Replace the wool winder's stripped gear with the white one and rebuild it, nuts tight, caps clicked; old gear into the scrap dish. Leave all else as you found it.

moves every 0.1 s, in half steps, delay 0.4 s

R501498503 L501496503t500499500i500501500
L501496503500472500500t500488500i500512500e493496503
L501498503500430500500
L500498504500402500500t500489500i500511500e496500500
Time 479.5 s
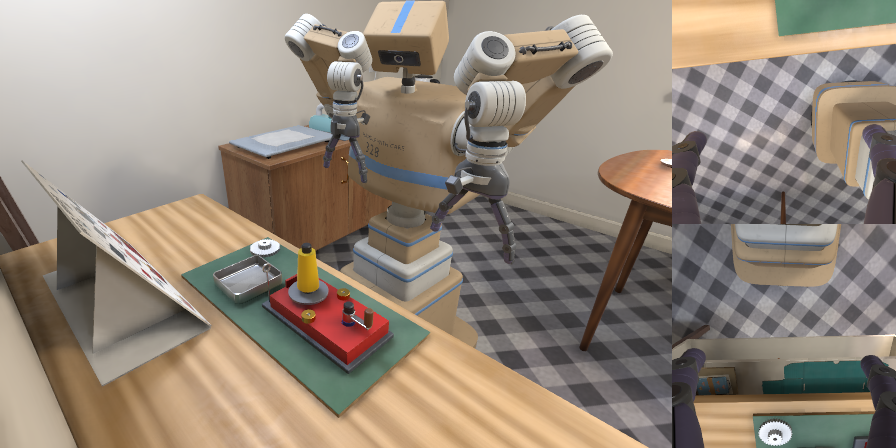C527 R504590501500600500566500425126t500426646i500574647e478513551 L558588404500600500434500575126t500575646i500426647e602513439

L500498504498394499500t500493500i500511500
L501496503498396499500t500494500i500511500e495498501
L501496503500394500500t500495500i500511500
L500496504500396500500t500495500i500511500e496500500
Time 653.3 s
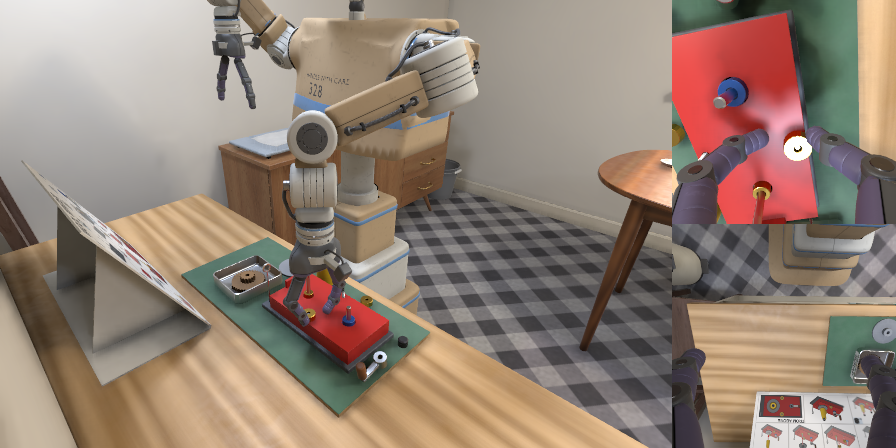C527 R435545506500600500568500427126t500426646i500574647e415466558 L488613387499600499420499440032t500528647i500479646e535519403

L453498462
L486496480t500501501
L521496489t500503501
L531498479i500505499
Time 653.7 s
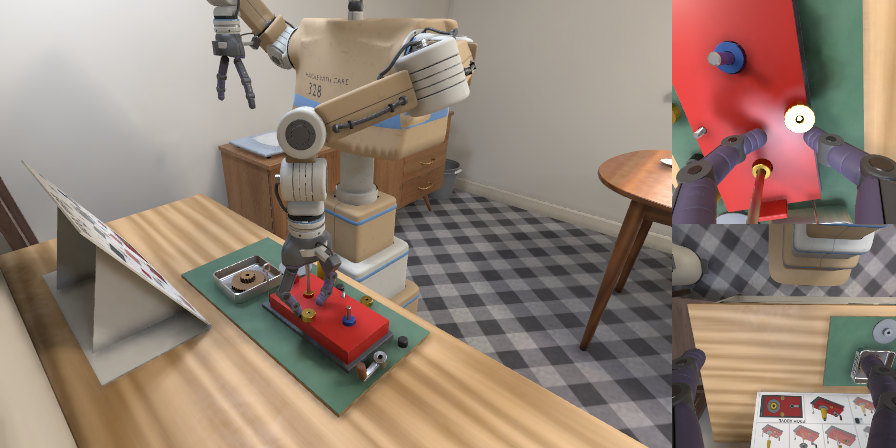C527 R436545506500600500569500427126t500426646i500574647e416466558 L483613389500600500420500440027t500521645i500478647e529520405

L521498469t500502500i500506499
L505498465i500508498
L513498489i500509498
L549496532i500510498e561484476
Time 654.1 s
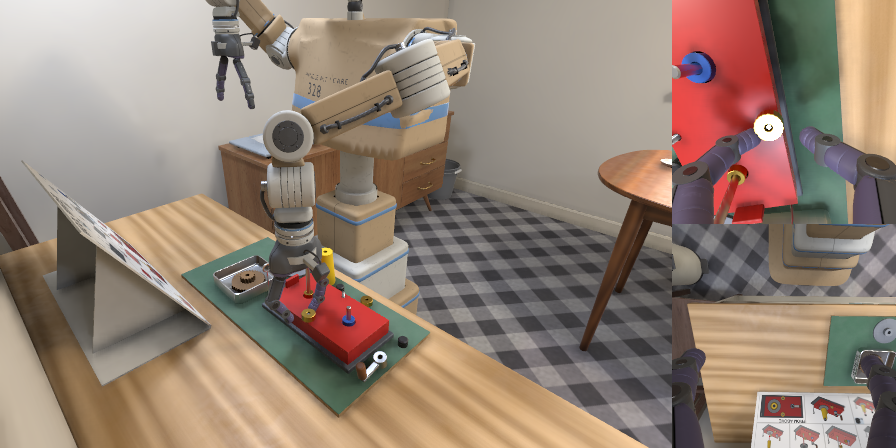C527 R435545507500600500568500427126t500426646i500574647e415466558 L484613385500600500420500440033t500522646i500472648e529520405

L552494546e566482479
L513494529i500499500e513496494
L481498516
L470498526t500496500i500497501
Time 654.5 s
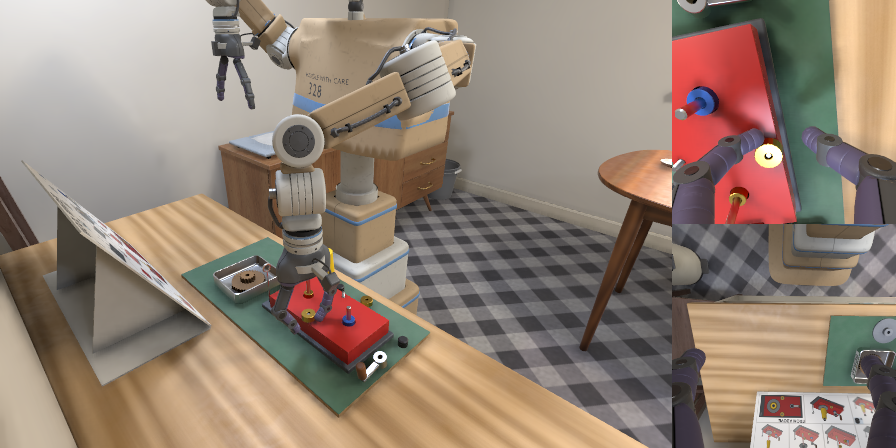C527 R435545506500600500568500427126t500426646i500574647e415466558 L489613383500600500420500440028t500523646i500479646e534519403

L480498537t500495499
L498498541t500493499
L506498518t500492498
L497500477t500491498
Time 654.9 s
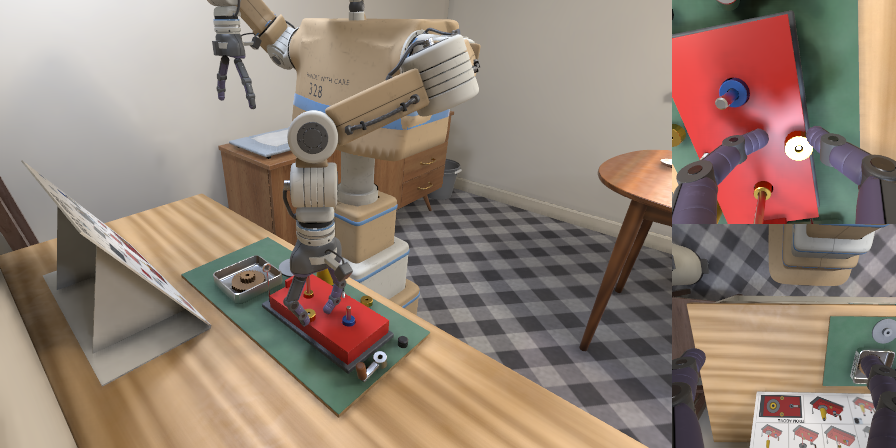C527 R435545506500600500568500427126t500426646i500574647e415466558 L488613387500600499420499439032t500528647i500479646e535518403

L493500461t500491498
L498500476
hold
hold
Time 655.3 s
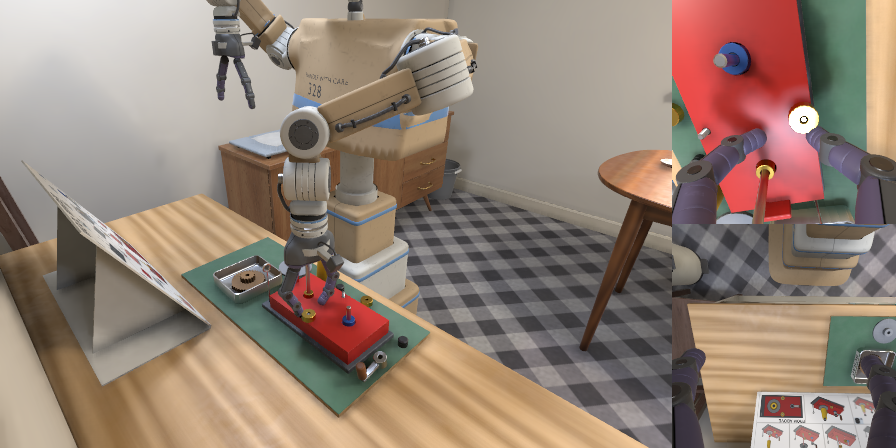C527 R435545507500600500568500427126t500426646i500574647e416466558 L486613389499600500420499440030t500524646i500478647e533519403

Lt500499499
L487496502t500500499
L461494499t500501500
L462494500t500503501
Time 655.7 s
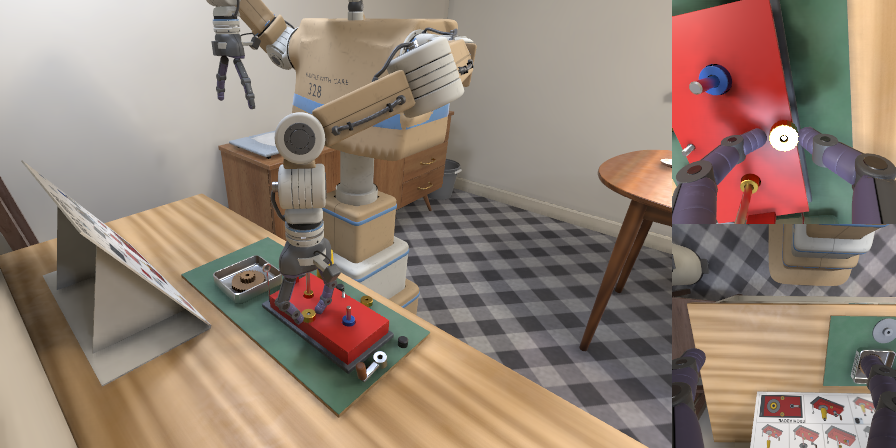C527 R435545506500600500569500427126t500426646i500574647e416466558 L486613386500600500420500440025t500519646i500478647e532519404

L495494501t500503501
L520496494t500503501i500508498
L528496482i500509498
L520496470i500509497
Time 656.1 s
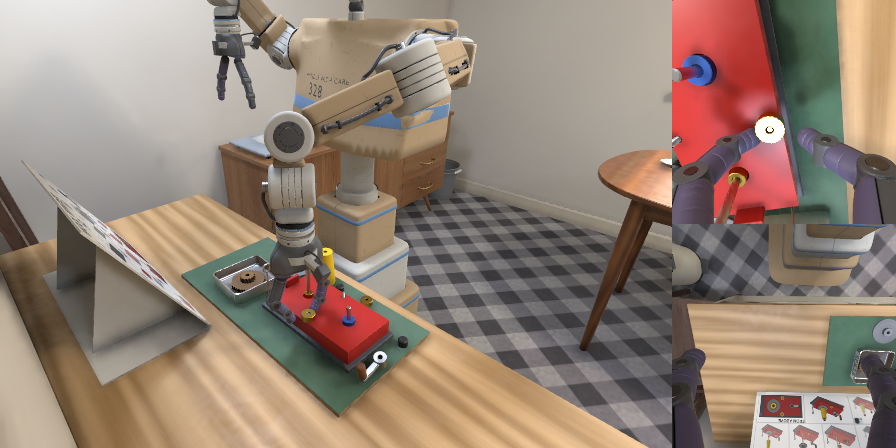C527 R435545506500600500569500427126t500426646i500574647e416466558 L481613386500600500420500440033t500520645i500471648e525520407

L505496465i500510497
L514496488500500500500i500511497
L547496531i500512497
L550494545
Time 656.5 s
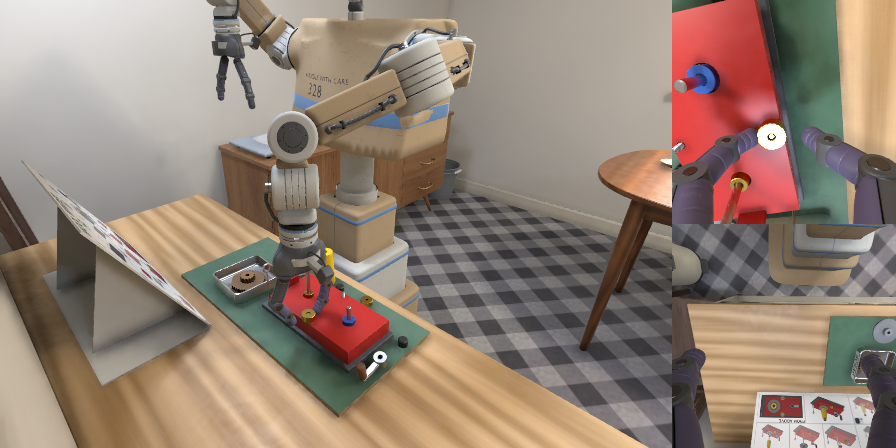C527 R435545506500600500568500427126t500426646i500574647e416466558 L485613383500600500420500440035t500523646i500472648e528520405

L512494526i500499501
L481496516i500495502
L473498526t500496499
L483498536t500495499i500496501
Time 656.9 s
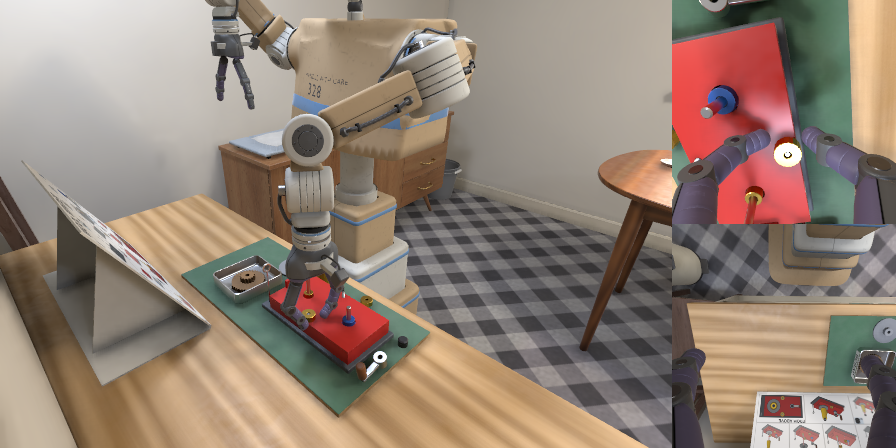C527 R435545506500600500568500427126t500426646i500574647e415466558 L491613385500600500420499440025t500525647i500483645e537519402

L499496539t500493498i500498500
L490496517t500492498
L456500476t500491498
L453498462t500494498
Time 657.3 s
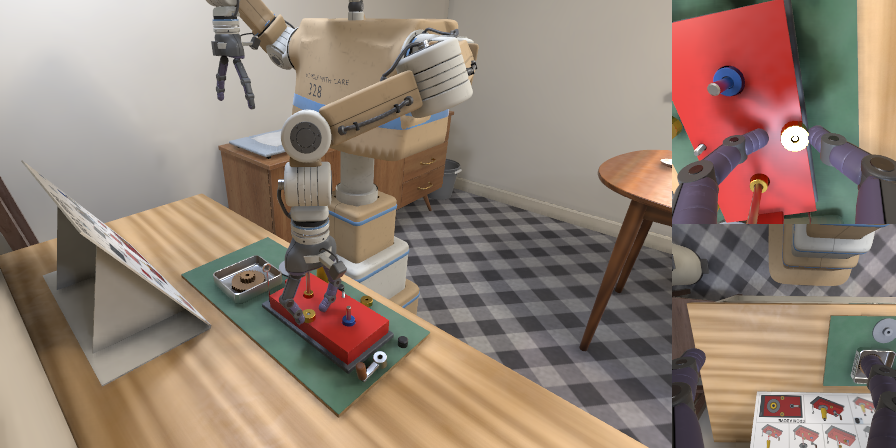C527 R435545506500600500568500427126t500426646i500574647e415466558 L487613389500600500420500439033t500528647i500479647e534519403

L487496478t500501500
L522496487t500503501
L531496479i500504499
L521498469t500502501i500506499
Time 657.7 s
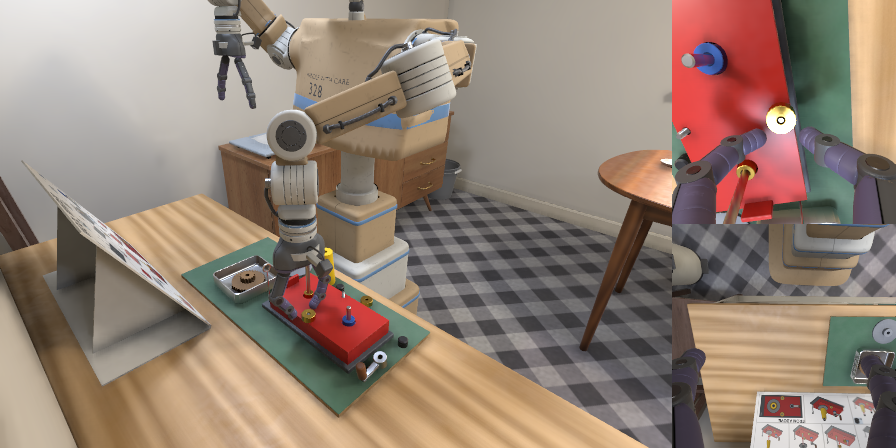C527 R435545506500600500569500427126t500426646i500574647e416466558 L480613387500600501420501440027t500520645i500476647e525520407

L505498465t500501500i500508498
L513498489i500509498
L549496532i500511498
L552494546
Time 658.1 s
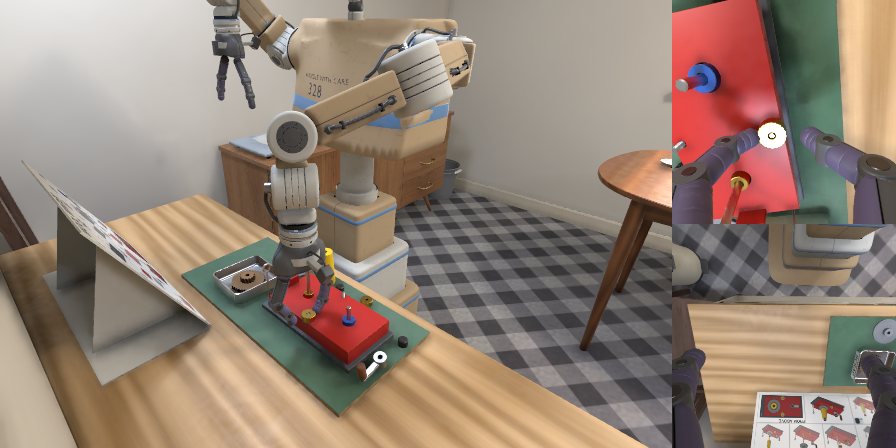C527 R436545506500600500569500427126t500426646i500574647e416466558 L485613383500600501420501440034t500522646i500472647e528520405

L512494526i500500501
L480498518i500497501
L472498527i500496501
L483496536t500495499
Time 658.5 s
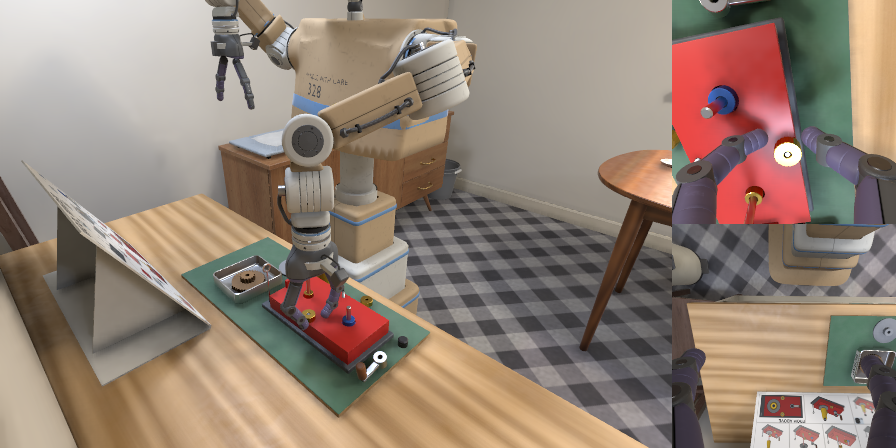C527 R435545506500600500568500427126t500426646i500574647e415466558 L491613385500600500420500440027t500525646i500481646e537519402

L499496539t500493499
L490498517
L457500474t500492498
L452498459t500494498
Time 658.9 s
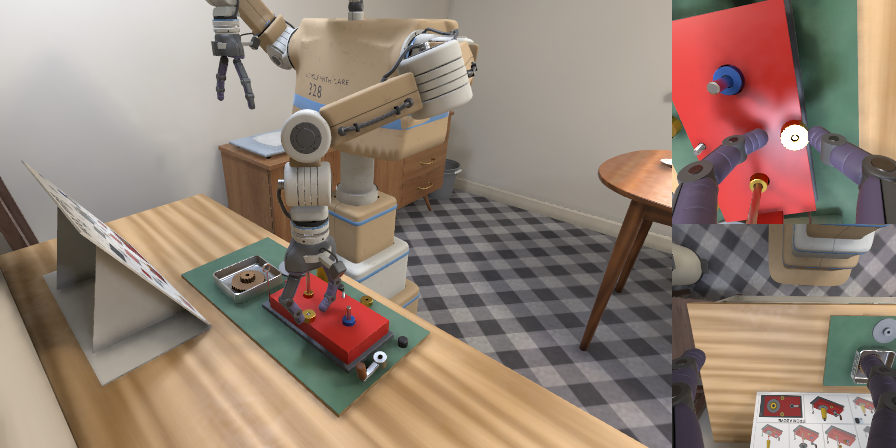C527 R435545506500600500568500427126t500426646i500574647e415466558 L487613389500600500420500440033t500528647i500478647e534520403

L487496478t500501500
L521496489
L531496479t500503501i500505499
L523498470i500506498
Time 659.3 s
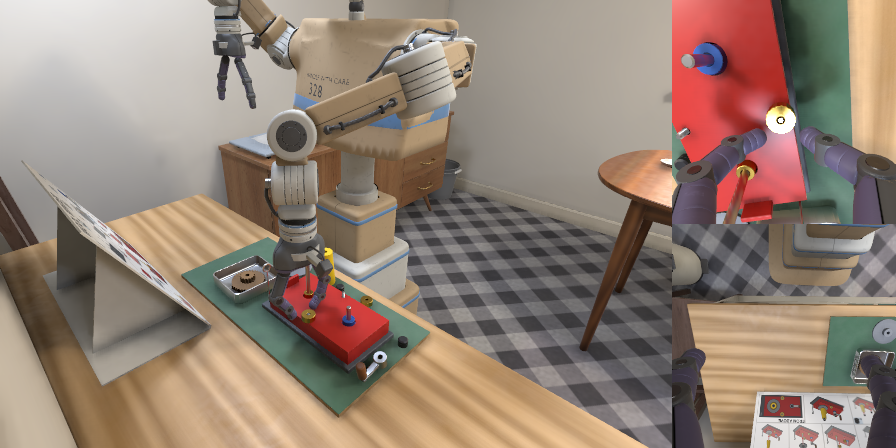C527 R435545506500600500569500427126t500426646i500574647e416466558 L480613387500600501420501440028t500520645i500475647e525521407

L505498465i500508498
L513498489i500510498
L549496532i500511497
L552494546i500509498e570486477
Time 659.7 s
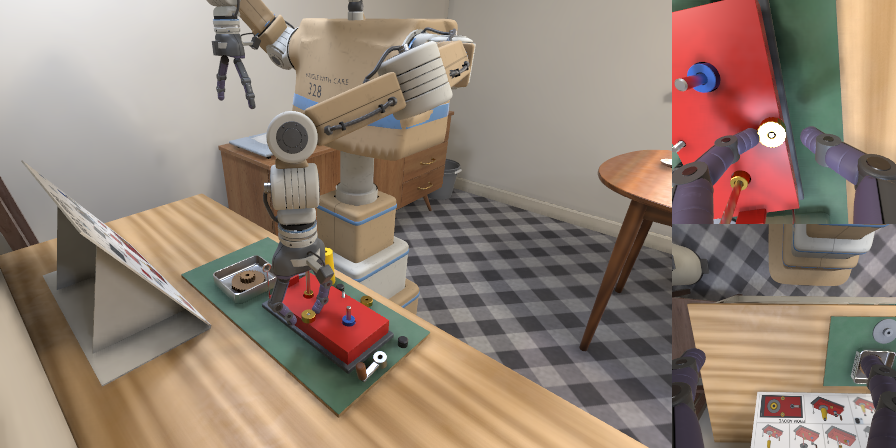C527 R435545506500600500569500427126t500426646i500574647e416466558 L485613383500600501420500440034t500522646i500472648e528521405

L514494527i500499500
L480498518
L470498526t500496499i500496501
L480496537
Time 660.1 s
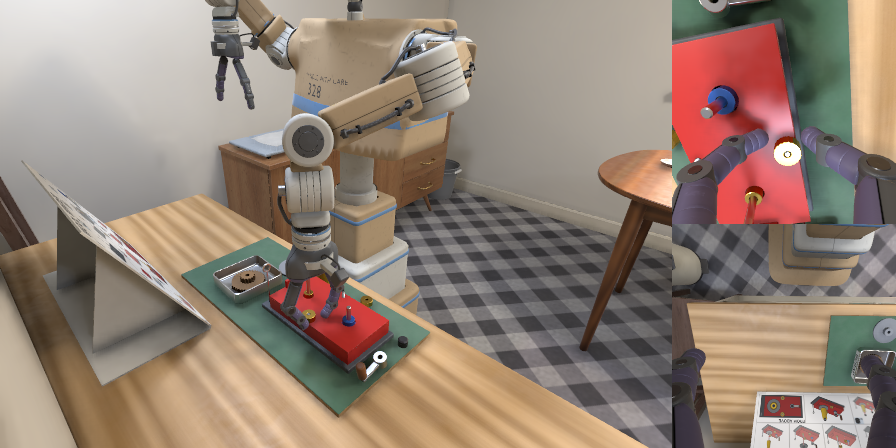C527 R435545506500600500568500427126t500426646i500574647e415466558 L491613385500600500420499440026t500524646i500482645e537519402

L498498541t500493499
L490498517t500492498
L457500474t500492498
L454498460t500495498
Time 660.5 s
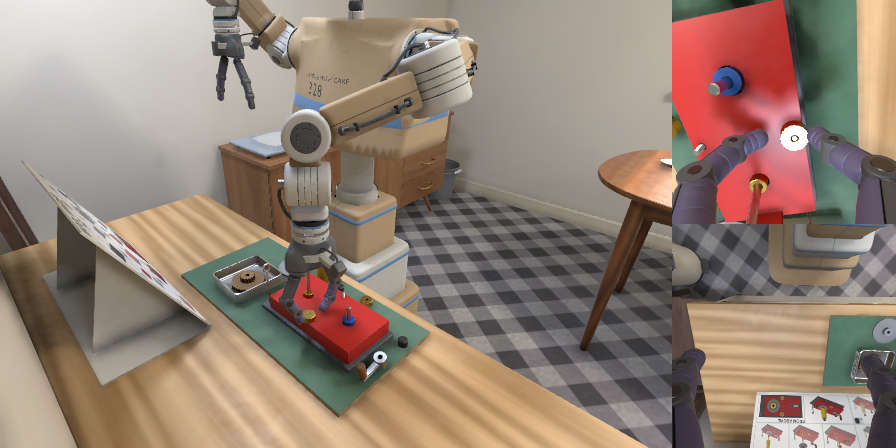C527 R435545506500600500568500427126t500426646i500574647e415466558 L487613389500600500420500439033t500528647i500479646e534519403

L489496479t500501500
L521496489t500503501i500502500
L530498481
L522498467i500505500
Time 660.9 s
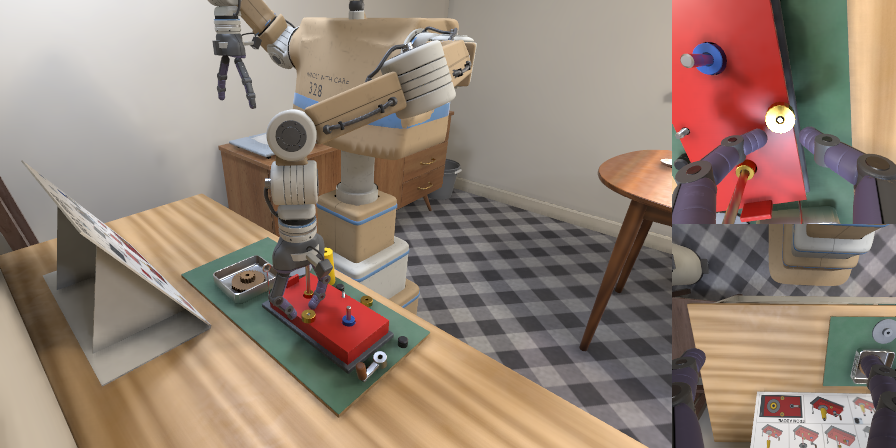C527 R435545506500600500569500427126t500426646i500574647e415466558 L481613387500600501420501440028t500520645i500476647e525521407

L504498463i500507499
L497498489i500509498
L506498532i500510497
L510498546497482501500i500510497
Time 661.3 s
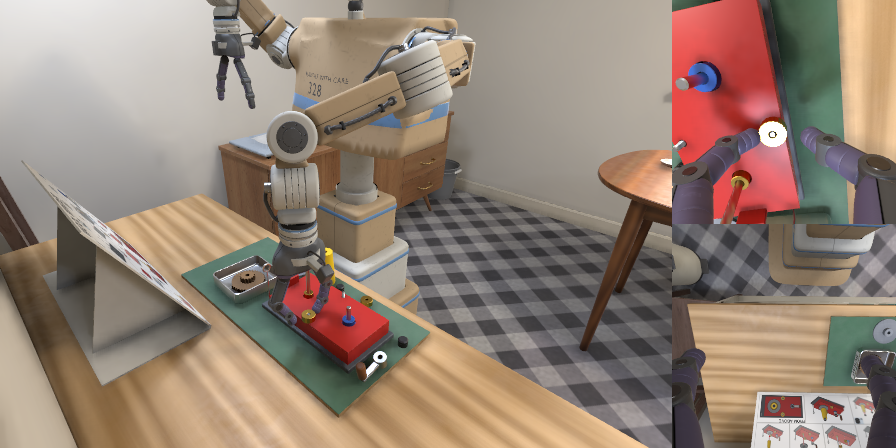C527 R435545506500600500569500427126t500426646i500574647e415466558 L485613383500600501420501440034t500523646i500472648e528521405

L504496528499448502500
L501496510500424500500i500505499
L500496504500418500500e495508501
L501498503500436500500i500502500e493498503
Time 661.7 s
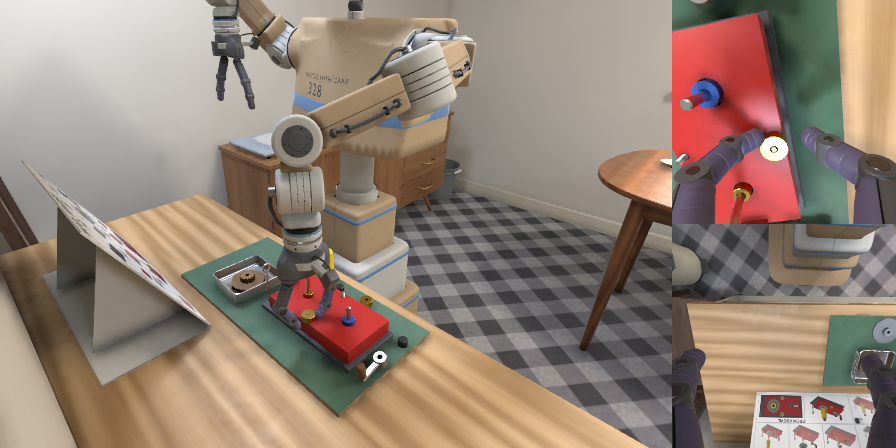C527 R435545506500600500569500427126t500426646i500574647e415466558 L486613385500600500423500436028t500523646i500478646e531521404

L502496501500468500500i500501500
L501496503i500501500
Li500501500
Li500499500
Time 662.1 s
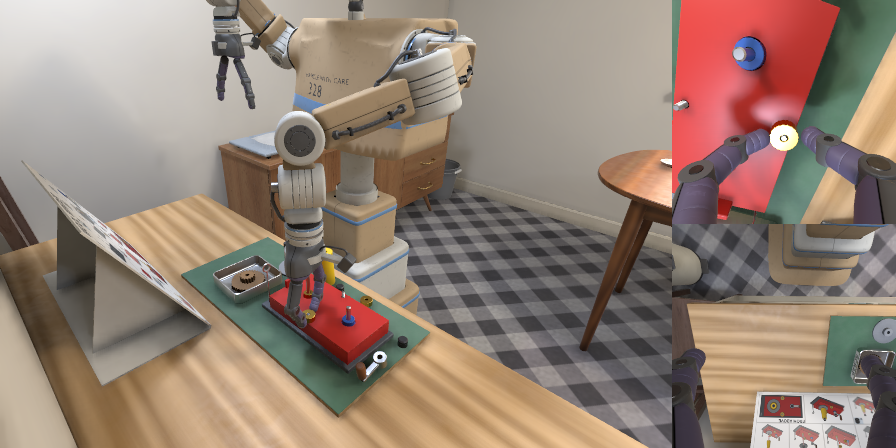C527 R435545506500600500568500427126t500426646i500574647e415466558 L486613386500600500468500405025t500523646i500481646e532522404

Lt500495500
hold
Lt500495500
Lt500499500
Lt500491496i500512496
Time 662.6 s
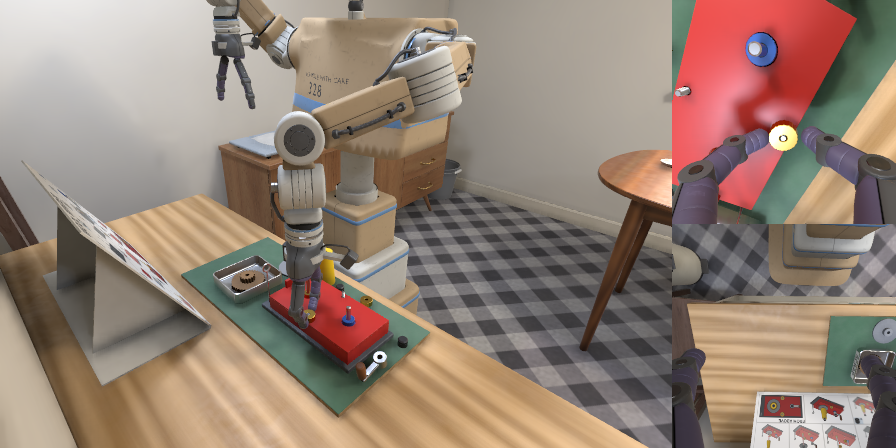C527 R435545506500600500568500427126t500426646i500574647e415466558 L486613386500600500471500404026t500522646i500479646e532522404

Lt500483492i500525490
Lt500477489i500532484
hold
Li500531485
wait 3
L501496503500542500500
L500496504500584500500
L500494504500600500500
L501494505502602501500
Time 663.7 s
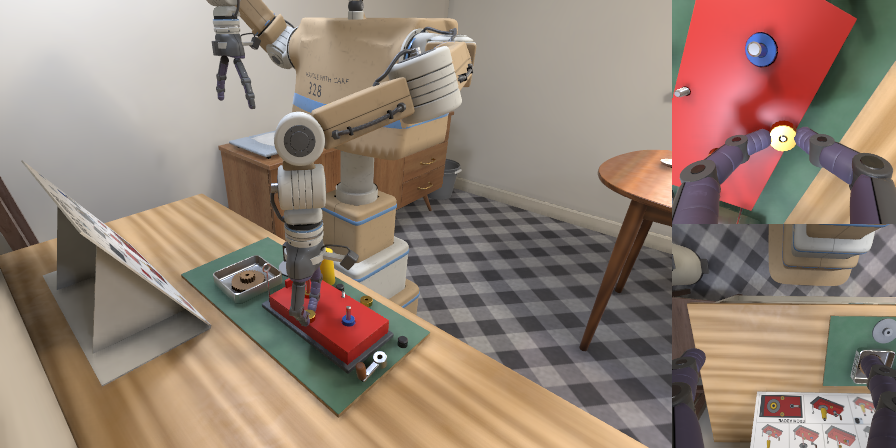C527 R435545506500600500568500427126t500426646i500574647e415466558 L486613386500600500471500404018t500517645i500482645e532522404

L502496504502602501500
L500496507502596501500
L499496509500558500500
L501496505499522502500
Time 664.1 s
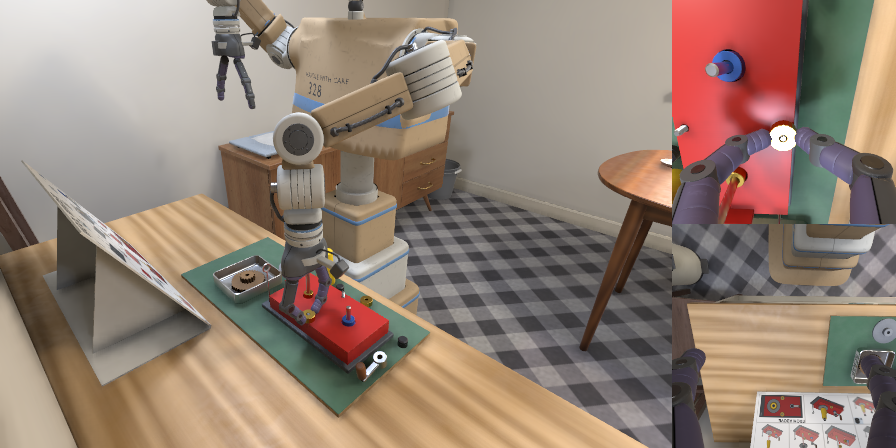C527 R435545506500600500568500427126t500426646i500574647e415466558 L486613386500600500423500436018t500517645i500482645e531519404

hold
hold
Lt500482493i500523490
Lt500494498i500508497
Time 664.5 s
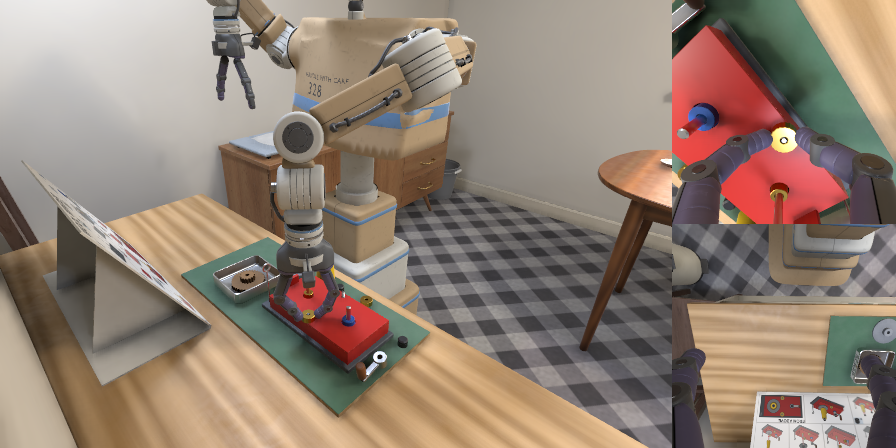C527 R435545506500600500568500427126t500426646i500574647e415466558 L486613385500600500401500485017t500517645i500483645e530517405

Lt500501500i500499500
L499496509t500503500i500497500
Lt500504500i500496500
Lt500506499i500494500
Lt500506500i500494501
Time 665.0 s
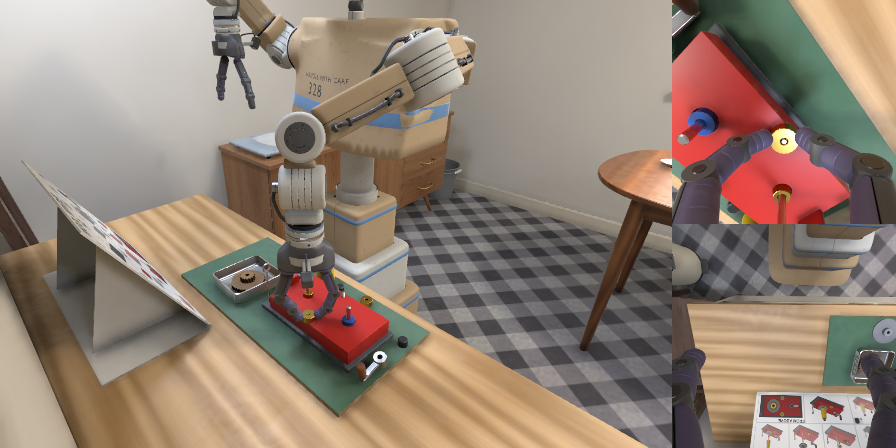C527 R435545506500600500568500427126t500426646i500574647e415466558 L486613385500600500401500487019t500518646i500483645e531517404

Lt500503500i500496501
L502496501
L502484504
L504470505500496500500
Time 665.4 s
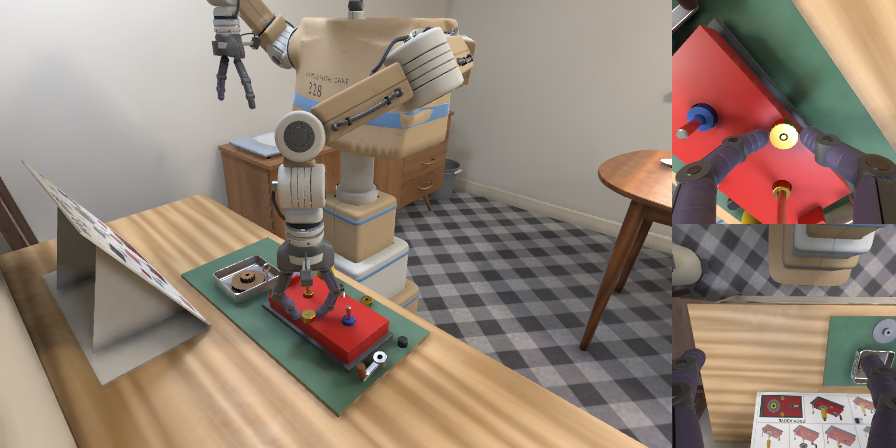C527 R435545506500600500568500427126t500426646i500574647e415466558 L486613386500600500401500487030t500524645i500477646e531517405

L513468513500476500500
L523472523500454500500e525482494
L530480528501440498500e532490489
L532488529501434498500e531502491
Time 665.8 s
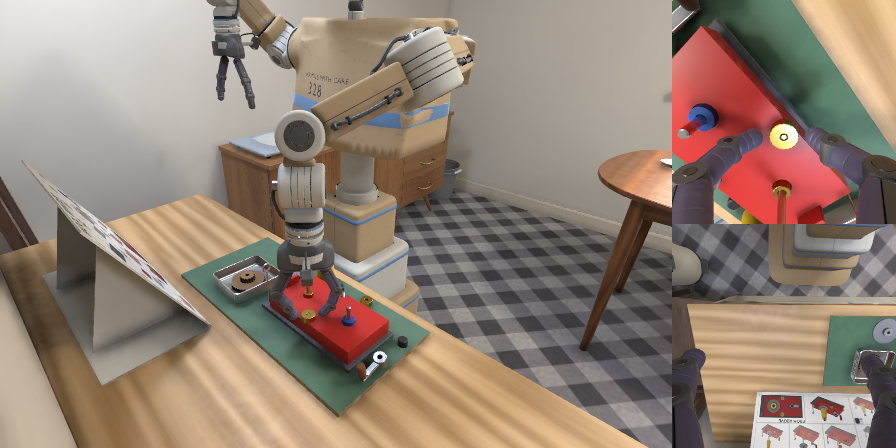C527 R435545506500600500568500427126t500426646i500574647e415466558 L486611386500600500401500486035t500526646i500475647e532515404

L533498530501432498500
L532498531500432500500
L534500532500434500500
L532500531501434498500
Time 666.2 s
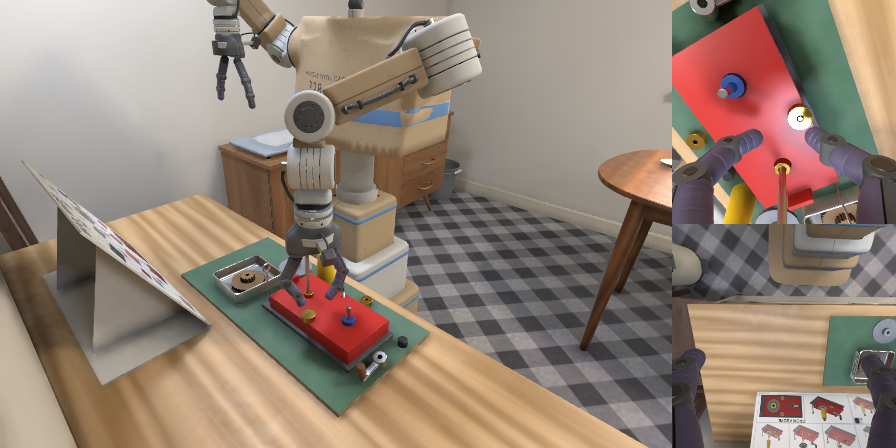C527 R435545506500600500569500427126t500426646i500574647e415466558 L491607390500600500412500453035t500526646i500474647e539513402

L532504531501432498500
L531504530500434500500
L532504529500434500500e524500498
L533506530503432499500e523490497
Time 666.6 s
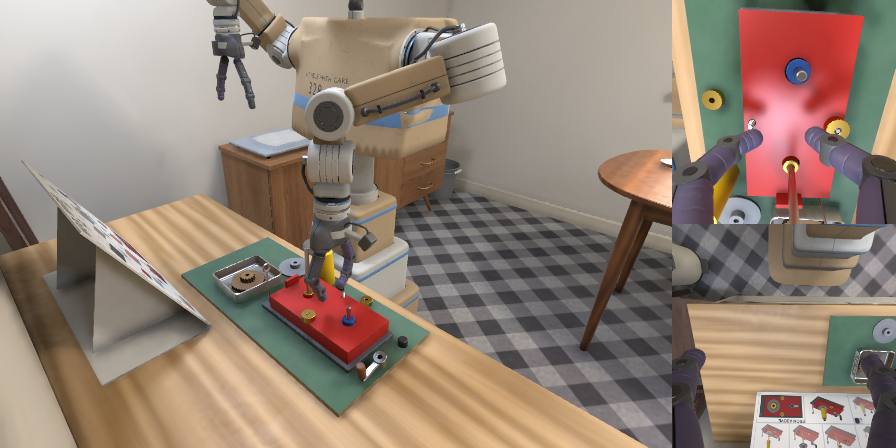C527 R435545506500600500568500427126t500426646i500574647e415466558 L498607396499600500447499415035t500526646i500474647e548515400

L532506531503432499500
L532506531500434500500
L532510529500438500500
L527508526500444500500
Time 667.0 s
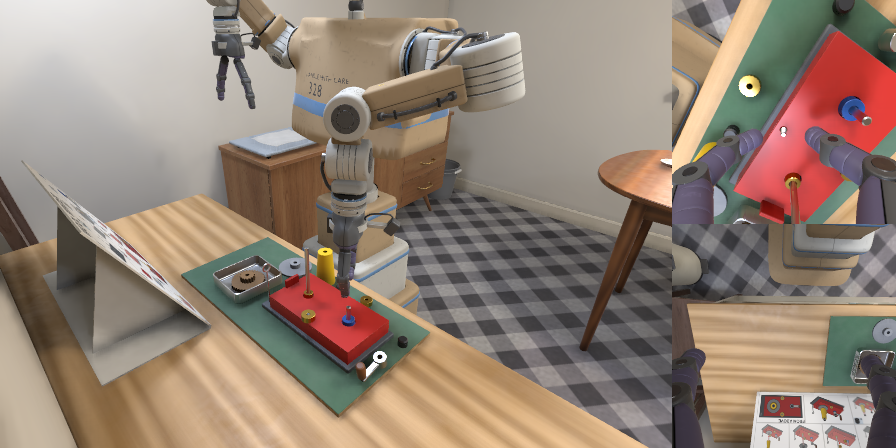C527 R435545506500600500568500427126t500426646i500574647e415466558 L505609402500600499494499400035t500526646i500474647e554516400

L516504517501468498500
L505500508
L500498504500498500500
hold
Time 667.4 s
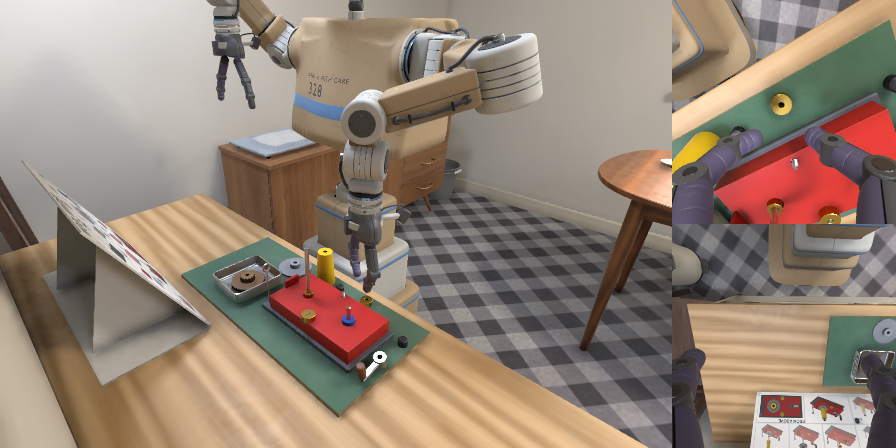C527 R435545506500600500568500427126t500426646i500574647e415466558 L512611408499600500541500409035t500526646i500474647e560519399

hold
L501512498
L500526496
L499538497
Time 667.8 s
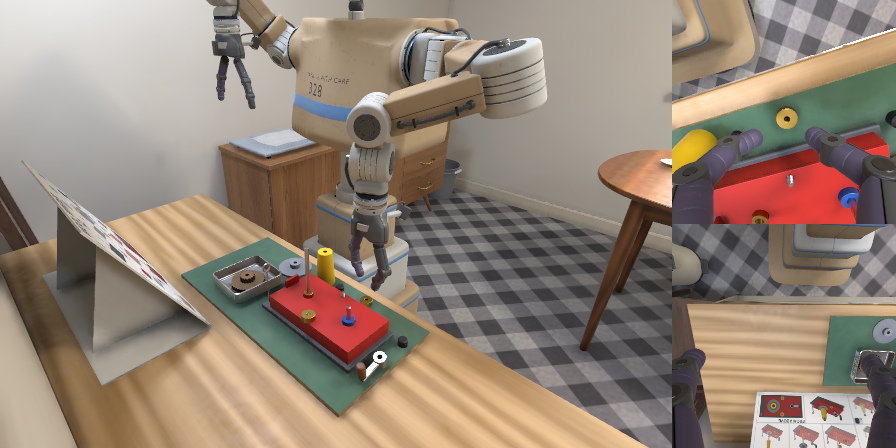C527 R435545506500600500568500427126t500426646i500574647e415466558 L513612410500600500550500413035t500526646i500474647e560519399

L500542500500500500500
L502534501
L501522503
L501510503
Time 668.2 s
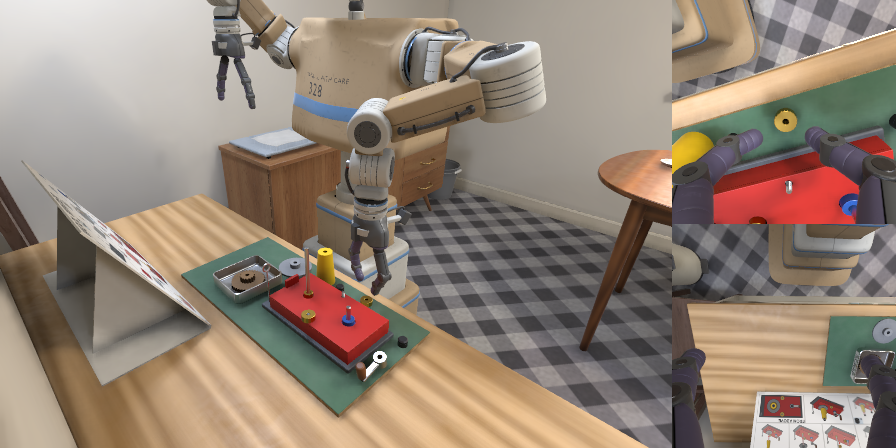C527 R435545506500600500569500427126t500426646i500574647e415466558 L513616409500600500550500413035t500526646i500474647e559522399

hold
hold
hold
Lt500496500i500505500
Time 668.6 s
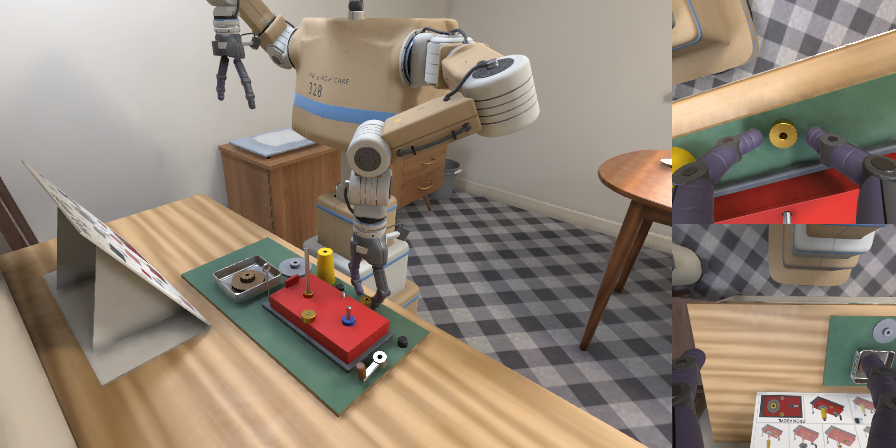C527 R435545506500600500568500427126t500426646i500574647e415466558 L513623409500600500550500413035t500526646i500474647e558525399

hold
Lt500496500i500505500
Lt500496500i500505500
Lt500496500i500505500
Lt500496500i500505500
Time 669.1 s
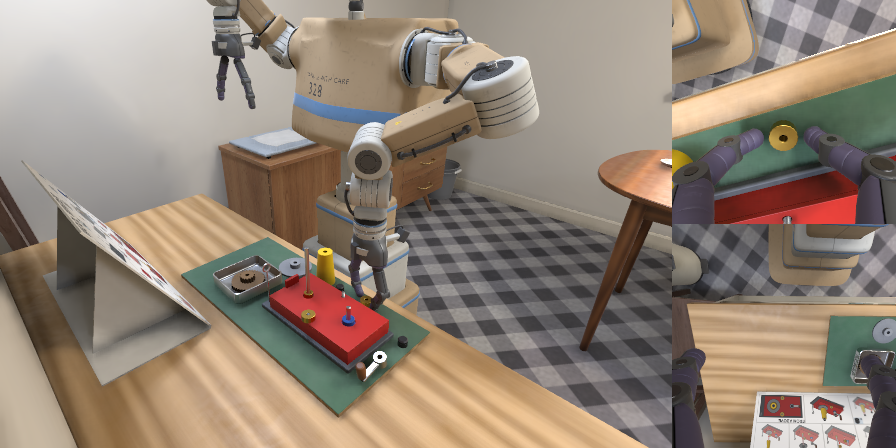C527 R435545506500600500568500427126t500426646i500574647e415466558 L513623408500600500550500413029t500523646i500478647e558525399

Lt500499500i500503499
Lt500496498i500508497
Lt500494498i500510496
hold
Lt500493498i500510497
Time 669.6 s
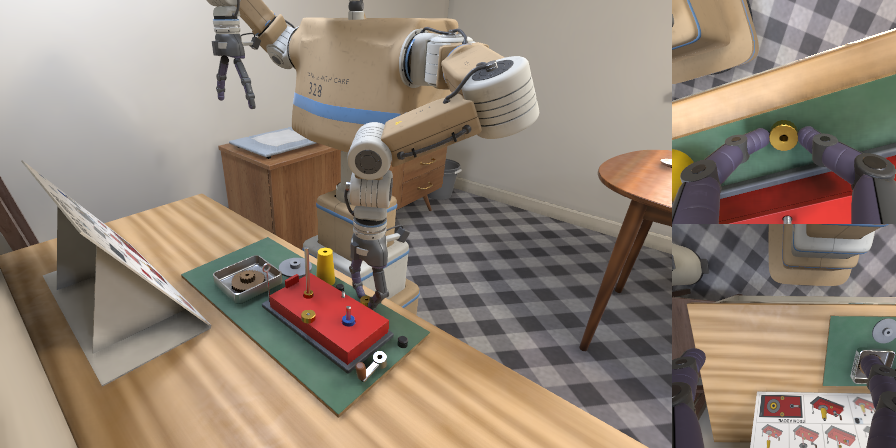C527 R435545506500600500568500427126t500426646i500574647e415466558 L513623408500600500550500413022t500519646i500481647e558525399

hold
hold
L501488503
L499476502500502500500
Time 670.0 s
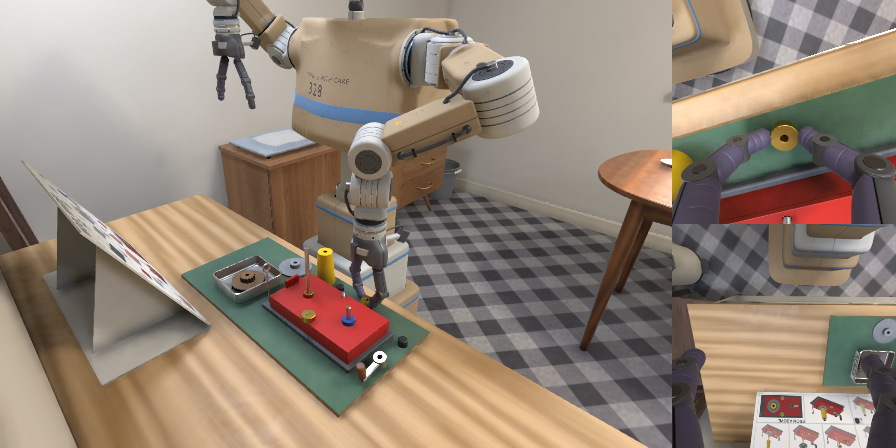C527 R435545506500600500568500427126t500426646i500574647e415466558 L513623408500600500550500413020t500519646i500482646e558525399

L488448497500510500500e494468499
L477424491500518500500e488452500
L468434483500528500500
L460458478501536498500
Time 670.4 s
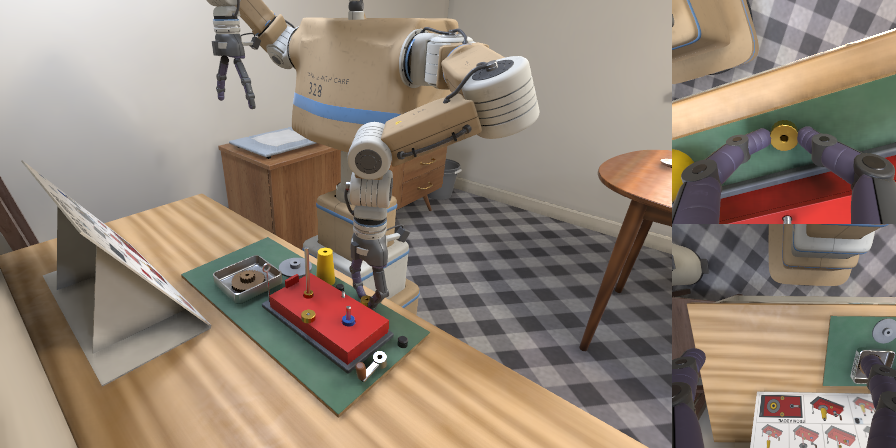C527 R435545506500600500568500427126t500426646i500574647e415466558 L513622408500600500550500413020t500519646i500482646e558524399

L458478477501536498500
L463488480498532499500
L478494489498518499500
hold
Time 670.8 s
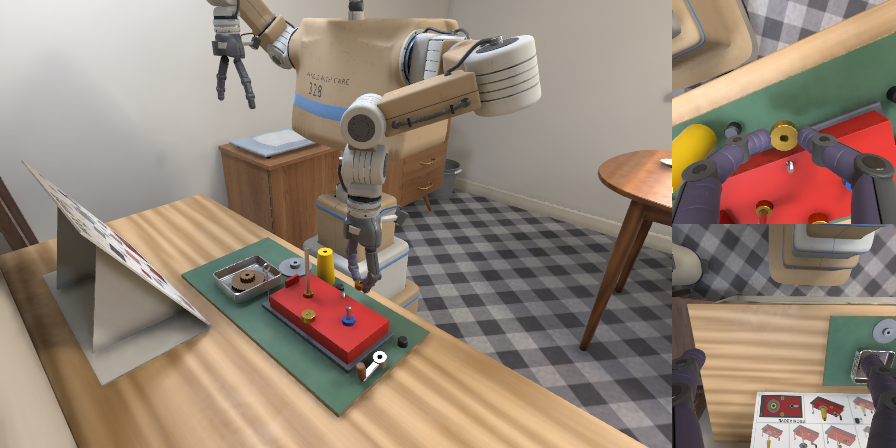C527 R435545506500600500568500427126t500426646i500574647e415466558 L508610405499600500535501406020t500519646i500482646e554516399

L501498503499500502500
hold
hold
L501504503
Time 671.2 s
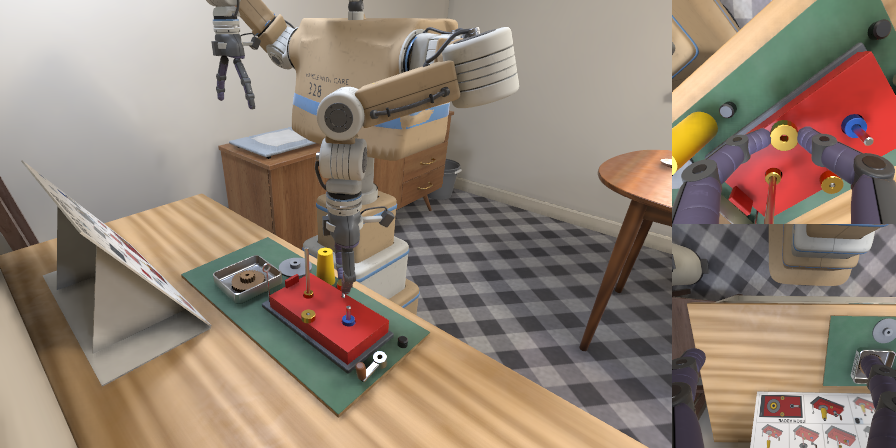C527 R435545506500600500568500427126t500426646i500574647e415466558 L501608401501600501517501401020t500519646i500482646e549515400

L501512503
L501512503
L499508502
L501506503
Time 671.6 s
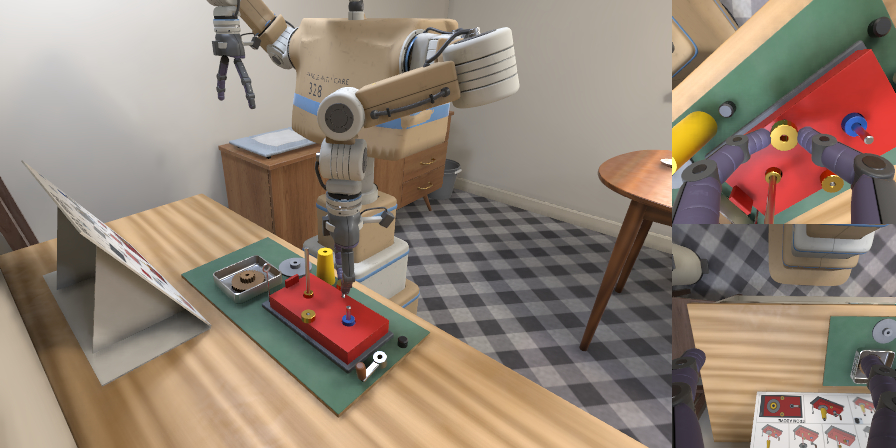C527 R435545506500600500568500427126t500426646i500574647e415466558 L501608402500600500517500401020t500519646i500482646e549516400

L501506503
L501504503
L501502503500504500500
L501500503500524500500
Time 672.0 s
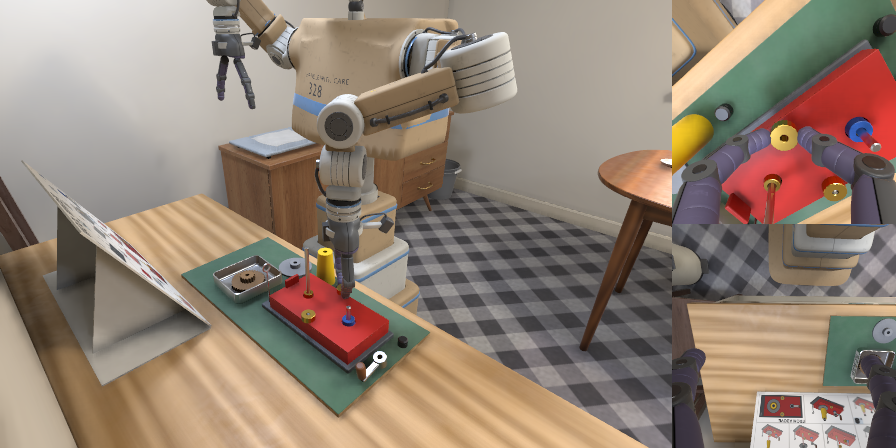C527 R435545506500600500568500427126t500426646i500574647e415466558 L501611401500600500517500401020t500519646i500482646e549518400

L501498503500546500500
L501498503499564502500
L501498503499574502500
L501498503500580500500e489486503
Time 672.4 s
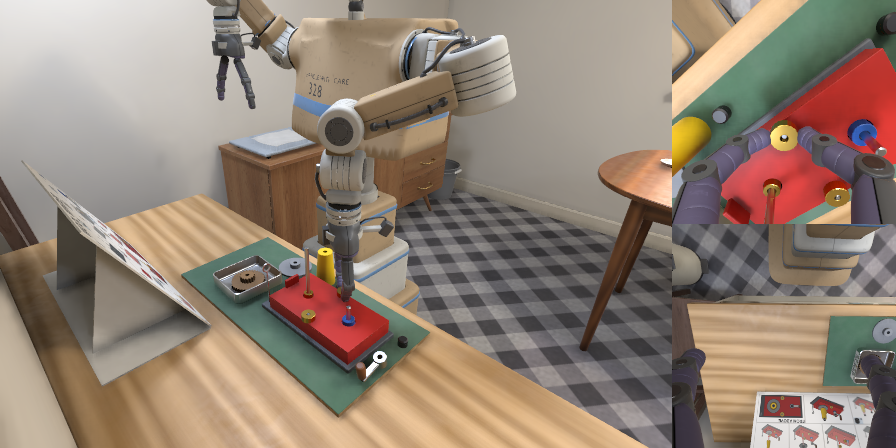C527 R435545506500600500568500427126t500426646i500574647e415466558 L501613401500600500514500401020t500519646i500482646e549518400

L501498503500576500500
L501498503500546500500
L501498503500516500500
hold
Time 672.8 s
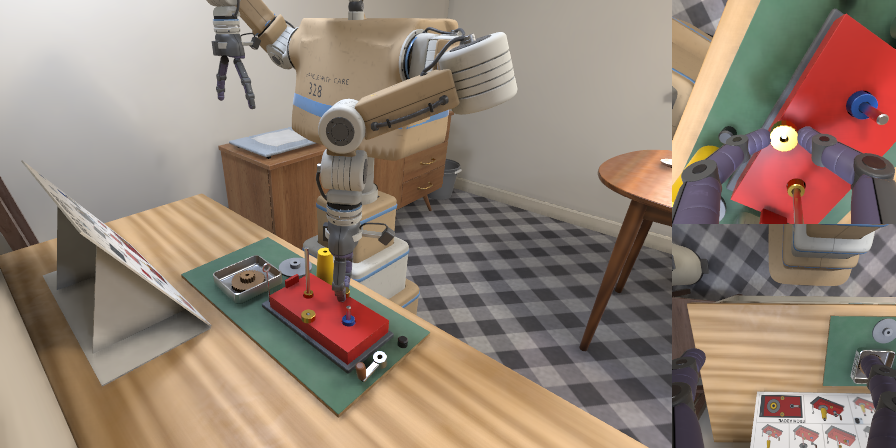C527 R435545506500600500568500427126t500426646i500574647e416466558 L501613401500600500464500407020t500519646i500482646e548516400

hold
Lt500495498i500507498
Lt500498499i500502499
Lt500501500i500499500
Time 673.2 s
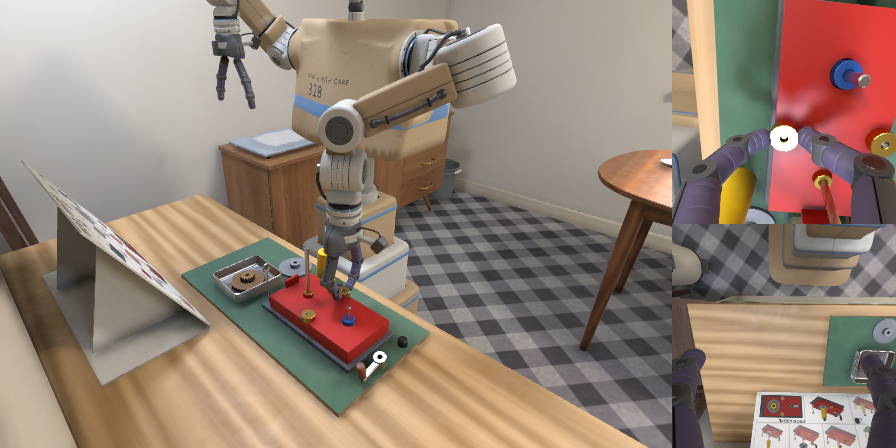C527 R435545506500600500568500427126t500426646i500574647e416466558 L501613401500600500439500420020t500519646i500482646e548515400

Lt500503500i500497500
Lt500503500i500497500
hold
Li500498500
L501498503
L495500501498500499500
L474498493
